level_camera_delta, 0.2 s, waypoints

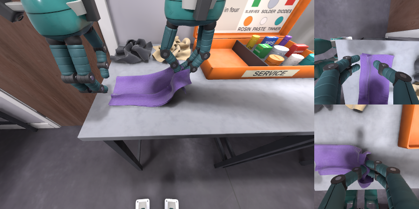R 57 143 222, 0 100 1, 100 0 4, 0, tips 0 -8 144, 12 6 145, -12 7 145. L -121 144 182, 0 100 0, 1 0 100, 30, tips 0 24 145, 12 -23 147, -12 -23 147. Base. Head 0 52. Camera 213, 0 79 61, 100 0 0

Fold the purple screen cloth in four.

R496476500500500500500t500518490i500486494m500488494 L500501500500500500501t500500500i500500500m500499500 B500500500
